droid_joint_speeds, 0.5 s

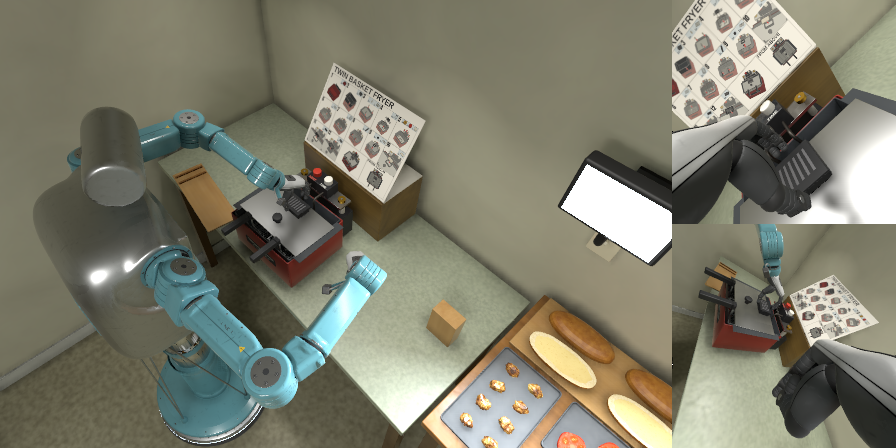R joints 66 91 -56 103 115 -66 -41, 402 -420 1132, 0 0 -100, 64 77 0, 0, tips 21 44 81, 17 48 124, 6 44 75. L joints 85 10 -97 89 44 -81 88, 521 -6 1005, 0 4 -100, -100 -4 0, 64, tips 15 -7 125, 21 -86 125, 4 -87 125. Torso joints 395. Base. Camera -28 -849 2139, 41 47 -78, 75 -66 -1

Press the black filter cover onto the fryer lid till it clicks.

[0.00, 0.00, 0.00, 0.00, 0.00, 0.00, 0.00, 1.00, 0.000, 0.000, 0.000, 0.000, 0.000, 0.000, 0.000, 0.000, 0.000, 0.01, 0.00, 0.02, 0.01, 0.01, -0.02, -0.01, 0.50, 0.000, -0.021, 0.000, 0.000, 0.022, 0.000, 0.000, 0.022, 0.000, 0.000, 0.000, 0.000, 0.000]
